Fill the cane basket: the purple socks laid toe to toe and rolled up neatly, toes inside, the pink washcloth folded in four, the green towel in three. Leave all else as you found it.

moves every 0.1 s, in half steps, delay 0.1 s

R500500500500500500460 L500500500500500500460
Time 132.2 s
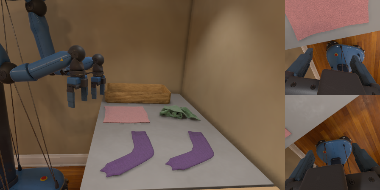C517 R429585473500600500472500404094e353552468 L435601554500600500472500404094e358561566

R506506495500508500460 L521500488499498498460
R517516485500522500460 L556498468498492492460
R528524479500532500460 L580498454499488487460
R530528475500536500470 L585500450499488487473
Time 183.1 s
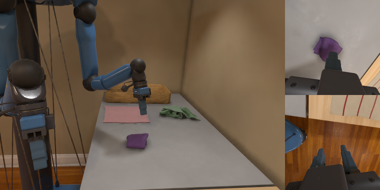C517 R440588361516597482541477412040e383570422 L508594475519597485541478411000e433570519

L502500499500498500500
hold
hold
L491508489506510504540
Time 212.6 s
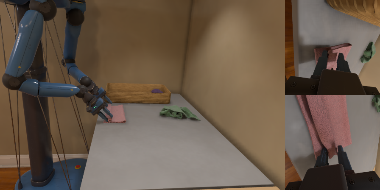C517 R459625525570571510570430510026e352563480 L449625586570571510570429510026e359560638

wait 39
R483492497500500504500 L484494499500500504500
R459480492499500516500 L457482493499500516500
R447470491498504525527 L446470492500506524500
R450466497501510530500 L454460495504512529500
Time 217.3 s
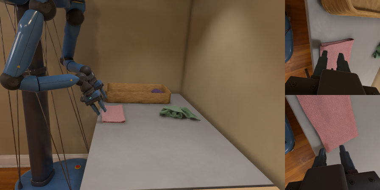C517 R447616526550586505587450495042e353562477 L440613587553584506584447490026e353558640

R509478553515538517500 L543446551528546509500
R511482557514538516500 L546448556526544508500
R512486559514538516500 L546450558526544508500
R512490565515538517500 L550454561528548509500
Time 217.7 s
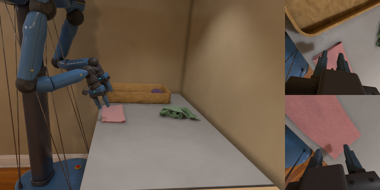C517 R449612536541591502587462467053e367568484 L448603596550587505579457456026e345560621

R512494569514542520500 L554458565528552509500
R511500572511546519500 L557462571528554509500
R512504574506548517500 L559468572528556509500
R511508576504550518500 L560472574527556510500
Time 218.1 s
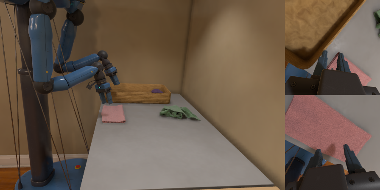C517 R451611552527596500573480434053e381570496 L460592612546589505554476420026e358566606

R513510580506550517500 L562472577527556510500
R512514583505548515500 L565474580527556510500
R512516585503546516500 L565478580526554508500
R512520585503546516500 L566482582524552509500
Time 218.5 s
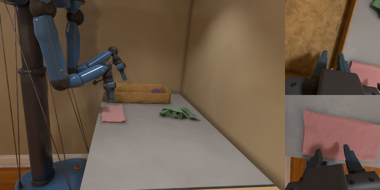C517 R454613570513599495545490411053e395569513 L474586628541591504516497401026e383570606

R511524585505546515500 L566486582524552509500
R506518561505530511500 L546492556518536505500
R503506525502512504500 L516496521
hold
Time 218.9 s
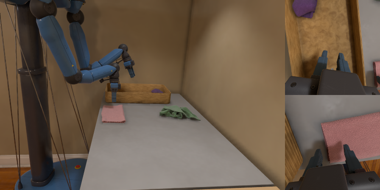C517 R456617586501600494518494402053e406563527 L487583644537593504483511402026e402569614

R497496495502500499500
R498498496 L497498497500500500500
hold
hold
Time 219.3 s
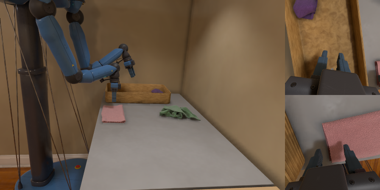C517 R456617587501600495516495401053e406563527 L487583644537593505480513403026e402569614

hold
R500500500 L502500499
R503502501 L502502499
hold
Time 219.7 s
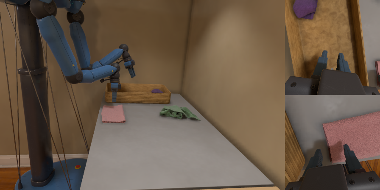C517 R457618587500600495516495401053e406563527 L488583645537593504480512403026e402569614

hold
hold
R494522496
R486544493
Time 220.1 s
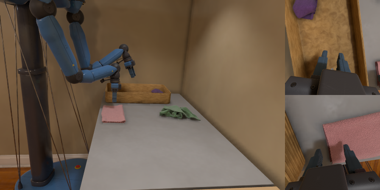C517 R457618587501600495516495401053e407563528 L488583645537593504480513403026e403569614

R485550491
R489542494
R494530496
R497518497500500500489
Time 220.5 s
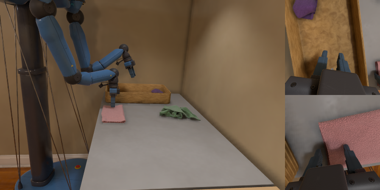C517 R454628586501600495516495401053e405564526 L488583645537593504480513403026e403569614

R500508496500498500500
R501506488497498499478
R502506486497498499500
R501506488498496501490
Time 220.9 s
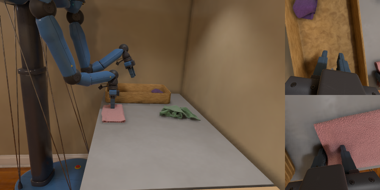C517 R454630585501600494517494402038e405564526 L488583645537593504480513403026e403569614

R502506486496498500500
R502506486493500499490
R501506484490500498490
R500506487490500498493
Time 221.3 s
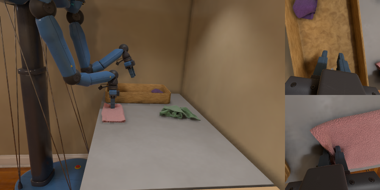C517 R455629582502600490518490402014e404564525 L488583645537593504480513403026e402569614

R500506491493500499493
R498508492496500502495
R499506494498500501495
hold
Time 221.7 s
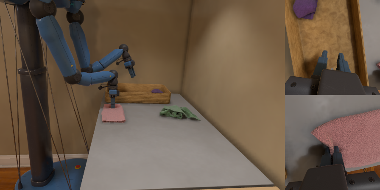C517 R455629581503599486518486403008e405564526 L488583645537593504480513403026e402569614

hold
R500504491501500502500
R502482475508500503500
R506456455515500504500
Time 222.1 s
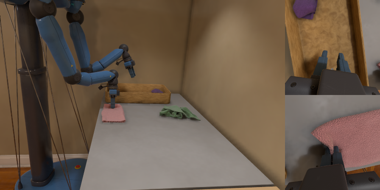C517 R455628580502599487518487403007e405564526 L488583645537593504480513403026e402569614

R507442448519500502500
R507440453519500502500
R505462472
R502486490503500501500
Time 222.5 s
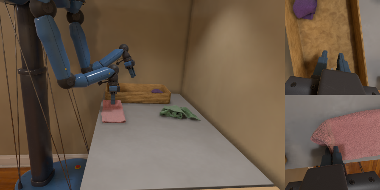C517 R457617570501600500518500402007e400567515 L488583645537593504480513403026e403569614

hold
R501498502
hold
hold
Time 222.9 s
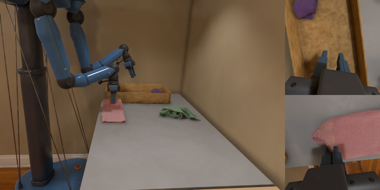C517 R457616570500600500518500402007e400568515 L488583645537593504480512403026e403569614

hold
R499498498
hold
hold
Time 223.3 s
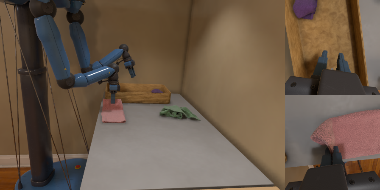C517 R457616570500600500518500402007e400568515 L488583645537593504480513403026e403569614

hold
hold
R503480472517500503500
R508462446534500506500
R513462432541500508500
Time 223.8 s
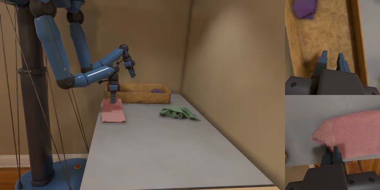C517 R457614568499600504518504402007e399568512 L488583645537593504480512403026e403569614

R514470430541500508500
R511482429540500506500
R510496431538500507500
R512514435532500507500
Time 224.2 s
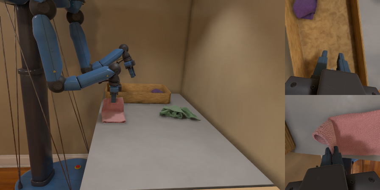C517 R460608554495595531517531407007e391570502 L488583645537593504480513403026e403569614

R512526440528500505500
R509538443527500505500
R509546447524500504500
R510552454523500503500
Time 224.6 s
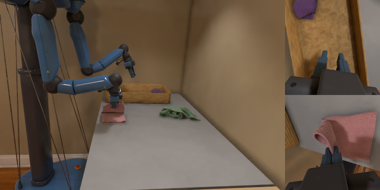C517 R462613539490583555515556418007e389570500 L488583645537593504480512403026e402569614

R507552462520500504527
R503534479510500502500
R501510493503500501500
hold
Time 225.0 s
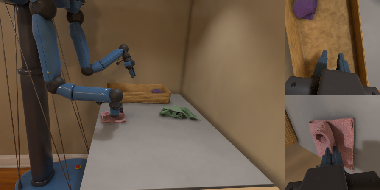C517 R464623531488574566514567427007e392570498 L488583645537593504480513403026e403569614

hold
hold
hold
hold
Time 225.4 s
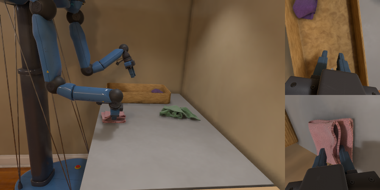C517 R464623531488574566513567427034e392570498 L488583645537593504480513403026e403569614

R500498496499500498500
R504486476490500498500
R509472452479500497500 L499500498500502500540
R513464437472498493500 L497500495503508501540
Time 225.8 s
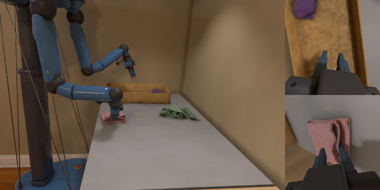C517 R465621527489578562514563424034e392570498 L488583645537593504480513403026e403569614

R512462435473494490500 L494502483506516504540
R509466443477490489500 L484506450509526505540
R506472455483488488500 L472510420510534507529
R502478466489488490500 L467510405510532507500
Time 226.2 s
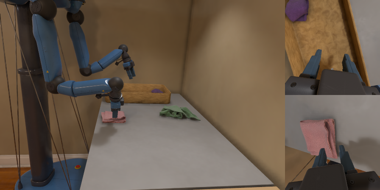C517 R467613514493588546523547414034e392570498 L485585637535594503465516408060e400569613

R502482475490490492500 L466512403510528507500
R502486481490492493500 L466514403507524506500
R502490486492492493500 L467514405504522505500
R503490488492492493500 L470516406504520505500
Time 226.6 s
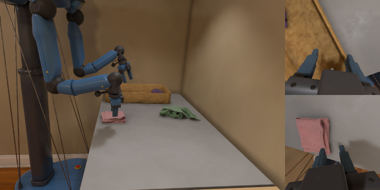C517 R467609509495592539531539413034e393570498 L478587616531595503446521418068e391570608

R500490487493494494500 L469516404504518505500
R502490486495494494500 L469516404504520505500
R501490484493494494500 L467516405504520505500
R501490484493494494500 L467518405504518505500
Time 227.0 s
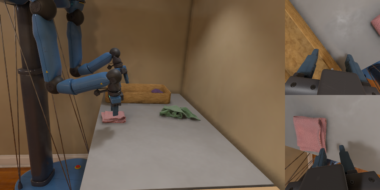C517 R468607506498594535538533413034e392570498 L471591595529596503434522428068e385570607

R501490482493494494500 L469520404504518505500
R502490479493492494500 L469520404504520505500
R503488479493492494500 L469520404504520505500
R504486474492494493500 L469524404504520505500
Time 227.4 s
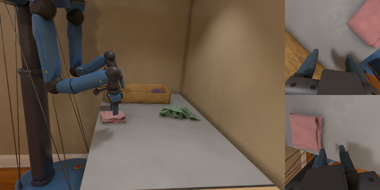C517 R468605501501596529544526414034e392570498 L464595574526596504424523440068e384570608

R504486470492492493500 L470526406504522505500
R506484460487486491500 L469528409504524505500
R507480448481482487500 L471532412505528506500
R509478428473474484500 L473542418506530508500
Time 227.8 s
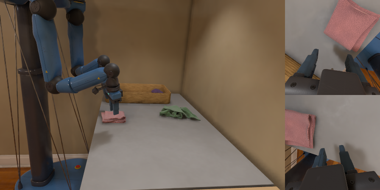C517 R469602493505598521552515416034e392570497 L457601554524597504414523455068e388570605

R511478409465468481500 L476550423506532508500
R513476399462466480500 L479554430505532506500
R512478402464470484500 L481552440503528505500
R508486437478482490500 L489532466502516504500
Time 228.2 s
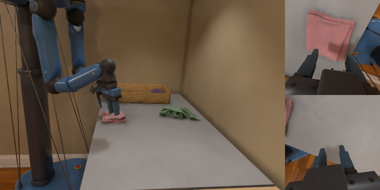C517 R472597474517599499571487431034e392570497 L452612538520598504405520478068e392570599

R503494479 L496510486
R502498499497500499500
L501500502
hold
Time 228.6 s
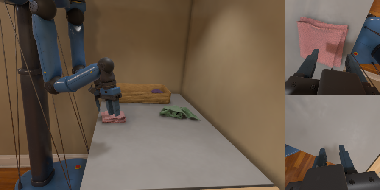C517 R473595468520598494574481435034e392570496 L451615535519598504404520482068e393570597

hold
R498502501
hold
hold
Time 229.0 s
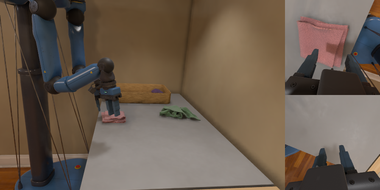C517 R473596469520598493574481435034e392570496 L451615535519598504404519482068e393570597

hold
L498518501
L498538501
L498544501
L498542501
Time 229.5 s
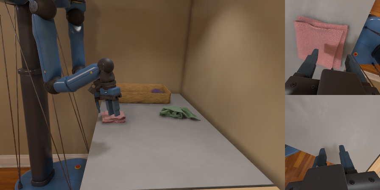C517 R473596469520598493574481435034e392570496 L451619536519598504403519482068e393570597

L498540501
L501536502500500500485
L503522501
L505508502500500500472
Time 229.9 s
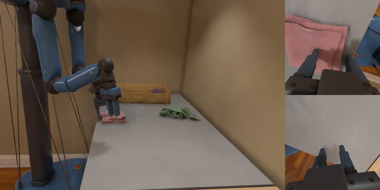C517 R473596469520598493574481435034e392570496 L451628536519598504403519482068e392570598

L510504502
L517504503500500500460
L517502503
L518504505500500500490
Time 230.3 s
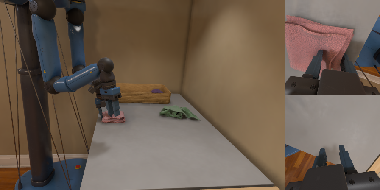C517 R473596469520598493574481435034e392570496 L453629536519598504404520482040e393570597

L520506506500500500490
L520506506501500502490
L513506505501500502490
L508504503500500500490
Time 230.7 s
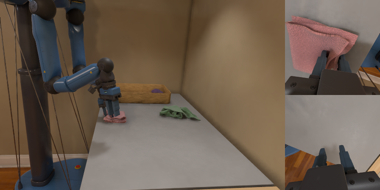C517 R472595469520598493574481435034e392570496 L457629537519598504404519482030e395569596

L503506503500500500490
L499506503501500502490
L498506501501500502490
L501502502500502500492
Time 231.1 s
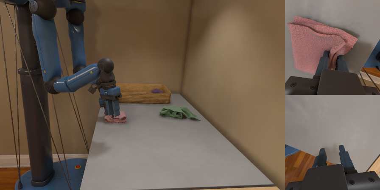C517 R473596469520598493574481435034e392570496 L458629537519598504404520482021e395569596

L517474499501502497493
L538442496501500493493
L547424498500500491494
L545418506501502488495
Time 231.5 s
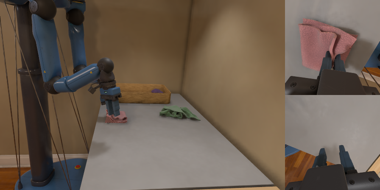C517 R472596469520598493574481435034e392570496 L461624537522598504404522483010e396569595

L540414519502502486495
L535414532501504484500
L533420553503504483500
L534428570504504485500
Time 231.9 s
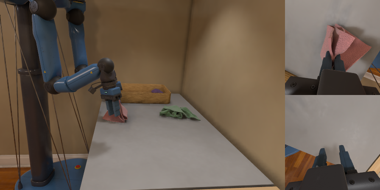C517 R473596469520598494574481435034e392570496 L471604540532595504406532485009e398569594

L535438581504504485500
L535446590504504485500
L532454593502504486500
L529458588503504488500
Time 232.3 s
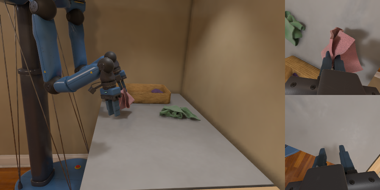C517 R473596469520598494574481435034e392570496 L478590558541591504410541488009e396569599

L519476555
L508492518
hold
L499500498501502497500
